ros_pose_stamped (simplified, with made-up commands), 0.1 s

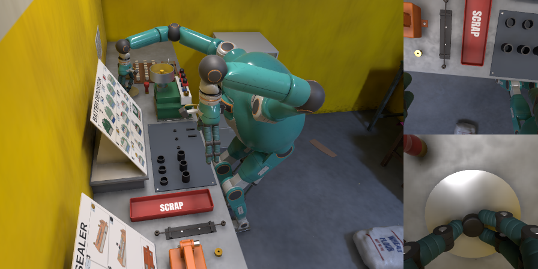R 596 -358 28, 0 -1 -100, 68 74 -1, 15, tips 0 -16 145, 12 16 147, -12 16 146. L 394 464 301, 0 0 -100, 0 -100 0, 126, tips 0 75 145, 12 -74 147, -12 -74 147. Base. Camera 606 1088 862, -23 -74 -63, -97 25 7
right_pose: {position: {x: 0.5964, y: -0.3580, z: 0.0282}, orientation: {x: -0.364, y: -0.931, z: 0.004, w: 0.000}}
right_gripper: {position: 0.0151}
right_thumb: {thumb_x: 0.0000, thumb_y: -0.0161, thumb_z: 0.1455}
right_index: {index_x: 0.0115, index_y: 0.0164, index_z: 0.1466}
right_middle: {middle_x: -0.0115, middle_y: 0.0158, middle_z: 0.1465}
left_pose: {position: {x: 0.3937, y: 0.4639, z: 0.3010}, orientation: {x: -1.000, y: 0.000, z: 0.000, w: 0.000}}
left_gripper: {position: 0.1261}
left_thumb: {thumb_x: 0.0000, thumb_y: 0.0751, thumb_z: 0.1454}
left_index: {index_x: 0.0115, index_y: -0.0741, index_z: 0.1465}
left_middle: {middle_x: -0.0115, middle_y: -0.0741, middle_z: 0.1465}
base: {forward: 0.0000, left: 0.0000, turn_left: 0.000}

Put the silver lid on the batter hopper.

right_pose: {position: {x: 0.5964, y: -0.3579, z: 0.0284}, orientation: {x: -0.364, y: -0.931, z: 0.004, w: 0.000}}
right_gripper: {position: 0.0001}
right_thumb: {thumb_x: 0.0000, thumb_y: 0.0003, thumb_z: 0.1381}
right_index: {index_x: 0.0115, index_y: 0.0034, index_z: 0.1417}
right_middle: {middle_x: -0.0115, middle_y: 0.0041, middle_z: 0.1418}
left_pose: {position: {x: 0.3936, y: 0.4641, z: 0.3011}, orientation: {x: -1.000, y: 0.000, z: 0.000, w: 0.000}}
base: {forward: 0.0001, left: 0.0000, turn_left: 0.000}
